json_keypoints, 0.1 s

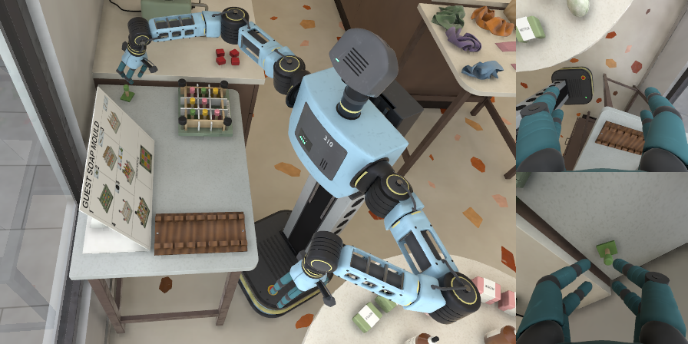R 430 -653 978, 13 -23 -96, 89 46 0, 29, tips 18 -23 131, 19 22 131, -19 22 131, -19 -23 131. L 345 296 1050, 0 0 -100, 100 -5 0, 112, tips 19 66 131, 19 -66 131, -19 -66 131, -19 66 131. Base. Camera 746 455 2031, -40 -42 -81, -85 51 16
{"right": {"points": [414.6, -624.6, 1094.1, 408.0, -664.0, 978.4, 451.5, -641.5, 978.6], "thumb": [18.4, -22.8, 131.1], "index": [18.6, 22.5, 130.9], "middle": [-18.6, 22.3, 131.4], "ring": [-18.6, -22.5, 131.0]}, "left": {"points": [344.7, 295.5, 1169.9, 410.8, 292.1, 1050.1, 279.3, 299.2, 1049.6], "thumb": [18.6, 66.1, 131.0], "index": [18.6, -66.1, 131.0], "middle": [-18.6, -66.1, 131.0], "ring": [-18.6, 66.2, 131.0]}, "base": [0.0, 0.0, 0.000]}

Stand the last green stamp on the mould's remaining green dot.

{"right": {"points": [442.2, -632.8, 1079.6, 428.0, -671.4, 964.3, 475.2, -658.2, 964.4], "thumb": [18.4, -22.5, 131.3], "index": [18.6, 21.7, 131.3], "middle": [-18.6, 22.8, 131.5], "ring": [-18.6, -22.5, 131.4]}, "left": {"points": [344.8, 295.8, 1169.8, 410.9, 292.2, 1049.9, 279.4, 299.3, 1049.6]}, "base": [0.1, 0.1, 0.001]}
